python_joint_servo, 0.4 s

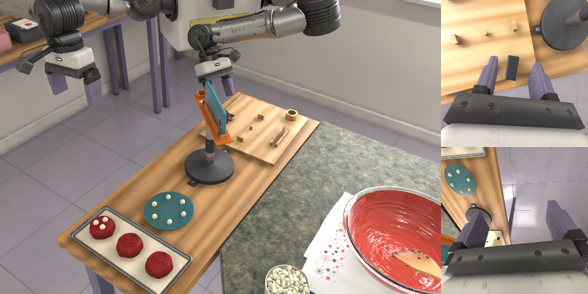R joints 25 100 -13 120 100 -91 -101, 362 -486 258, 10 -1 -100, -79 -62 -7, 94. L joints 100 -11 -106 125 69 -99 -31, 295 -86 124, 55 11 -83, 19 -98 0, 50. Torso joints 373. Camera 1171 -523 724, -69 35 -63, 42 91 4
right.servo_j([0.429, 1.742, -0.235, 2.092, 1.750, -1.583, -1.761])
right.gripper.move(0.094)
left.servo_j([1.740, -0.201, -1.852, 2.184, 1.213, -1.723, -0.545])
left.gripper.move(0.050)
torso.move(0.373)

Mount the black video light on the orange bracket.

left.servo_j([1.681, -0.208, -1.952, 2.145, 1.122, -1.678, -0.539])
